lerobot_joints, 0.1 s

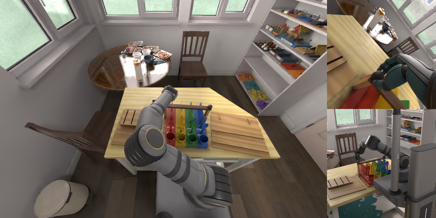R joints -80 54 -78 110 -101 -37 145, 522 147 173, -1 0 -100, 100 2 -1, 21, tips 12 23 104, 18 56 105, 3 56 105. Torso joints 585. Base. Head 0 52. Camera 15 160 751, 62 0 -78, 0 -100 0
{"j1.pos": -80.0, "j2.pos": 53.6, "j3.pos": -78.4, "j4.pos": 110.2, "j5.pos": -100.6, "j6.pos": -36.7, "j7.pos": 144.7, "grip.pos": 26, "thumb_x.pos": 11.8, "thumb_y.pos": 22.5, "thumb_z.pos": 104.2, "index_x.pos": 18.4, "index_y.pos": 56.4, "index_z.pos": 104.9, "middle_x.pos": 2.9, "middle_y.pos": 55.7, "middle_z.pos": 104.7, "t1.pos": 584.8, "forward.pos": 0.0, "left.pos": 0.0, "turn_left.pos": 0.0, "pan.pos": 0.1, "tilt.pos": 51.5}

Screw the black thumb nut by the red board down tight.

{"j1.pos": -83.3, "j2.pos": 60.5, "j3.pos": -82.3, "j4.pos": 108.5, "j5.pos": -106.5, "j6.pos": -38.4, "j7.pos": 164.0, "grip.pos": 7, "thumb_x.pos": 13.9, "thumb_y.pos": 35.9, "thumb_z.pos": 100.6, "index_x.pos": 17.3, "index_y.pos": 48.0, "index_z.pos": 102.9, "middle_x.pos": 3.3, "middle_y.pos": 51.9, "middle_z.pos": 103.7, "t1.pos": 584.9, "forward.pos": 0.1, "left.pos": -0.1, "turn_left.pos": 0.0, "pan.pos": 0.1, "tilt.pos": 51.5}
